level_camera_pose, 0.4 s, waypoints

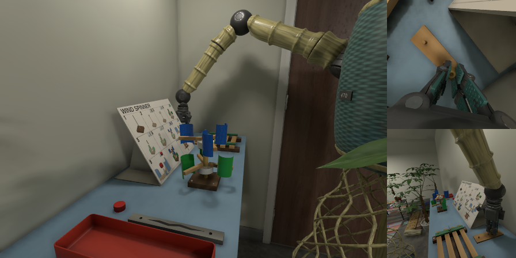R -64 302 1092, -2 100 0, -97 -2 -24, 13. Base. Camera 344, 0 23 97, 100 0 0
R484576523498600500403498476013 B500500500

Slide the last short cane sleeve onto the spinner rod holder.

R493558514498600500405498468000
